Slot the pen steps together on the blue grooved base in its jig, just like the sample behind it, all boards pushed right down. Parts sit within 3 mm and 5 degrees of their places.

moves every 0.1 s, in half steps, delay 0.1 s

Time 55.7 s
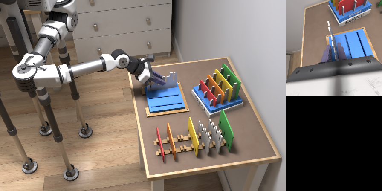C546 R515757514574566511514500401028e385714483

R500496500
R500488500
R501470496
R505446491499504502500
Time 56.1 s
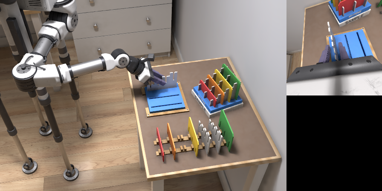C546 R515755514574566511514500401028e385712482

R513436477499512502500
R524442460498522499500
R535462440499530497500e525476495
R541482430501536498500
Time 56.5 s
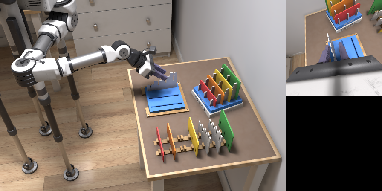C546 R518743508575567502503500400028e389705482

R543496424500540500500
R543500424498540499500
R543500424498540499500
R543500424498542499500
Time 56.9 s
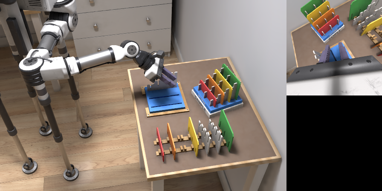C546 R527742493572566481476499403028e399705480

R541500424498542499500
R541500424498540499500e562496500
R541500424499540497500e561496501
R541500425499540497500e564496505
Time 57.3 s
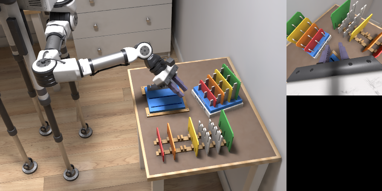C546 R535742477564566461449498414028e412705480

R539502425500540500500
R539502425500540500500
R539498425498540499500
R538502427498542499500
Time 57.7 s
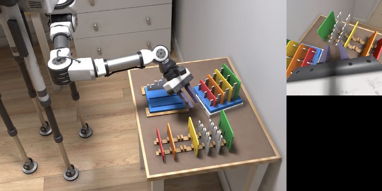C546 R543742461551566444427499432028e426705482

R533502433497542501500
R526502448498540499500
R514502463498540499500
R503502480498540499500
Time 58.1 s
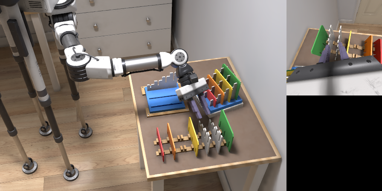C546 R549742449533565431410498456028e442705487

R496502492498538499500
R494500498500534500500
R494500498499528502500
R496500499499518502500
